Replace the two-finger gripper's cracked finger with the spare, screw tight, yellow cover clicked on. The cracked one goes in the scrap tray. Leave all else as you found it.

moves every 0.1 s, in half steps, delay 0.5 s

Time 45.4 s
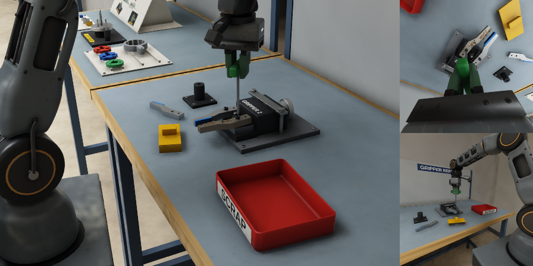C528 R514589479500600499421500562015e447523430

R499500497500620500500
R498500499502618501500
R500500500502620501500
R499500497500620500500
R499500497500618500500
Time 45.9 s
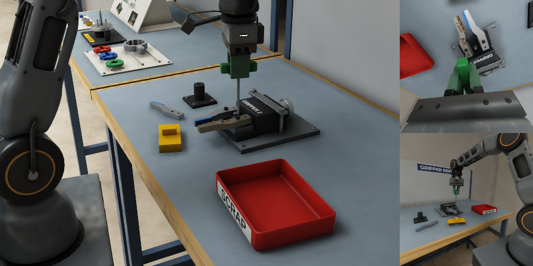C528 R514589479499600500511500599015e447523430

R498498499502620501500
R497500501503620499500
R499502502500620500500
R499502502500612500500
R500506500500578500500
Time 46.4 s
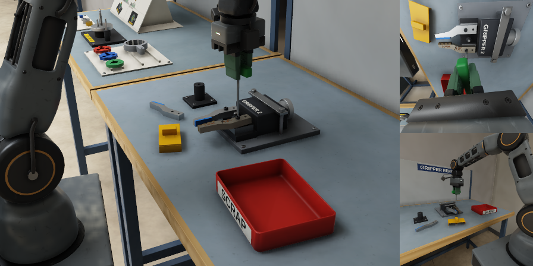C528 R514589478500600500594500535015e447523429

R498508499500534500500
R500510500500490500500
R500510500500460500500
R500506500500468500500
R500502500500488500500
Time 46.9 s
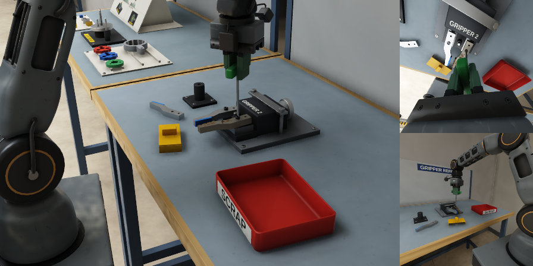C528 R513590478501600501579500439015e446523429

hold
hold
R503502499500450500500
R503502499500400500500
R503502499500380500500
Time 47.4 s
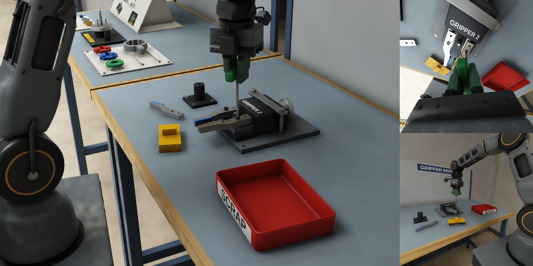C528 R513592478501600501589500454015e446523429

R502502501498380499500
R502502501498380499500
R502502501500380500500
R502502501500382500500
R502502501498380499500
